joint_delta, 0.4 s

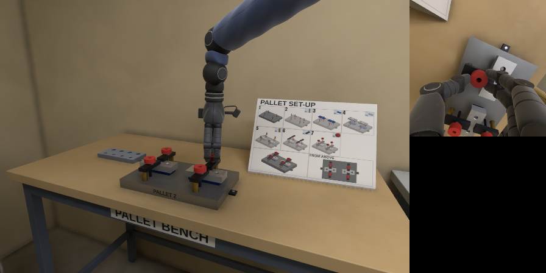R joints 88 70 -107 113 -72 -8 -51, 610 -490 963, 0 1 -100, -100 -4 -1, 27, tips 0 -25 176, 15 25 178, -15 24 178. Torso joints 869. Base. Camera -187 -543 1239, 96 10 -26, 10 -99 1

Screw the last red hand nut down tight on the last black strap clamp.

R495500511502489497959485t500515495i500487495m500489496 T497 B500500500
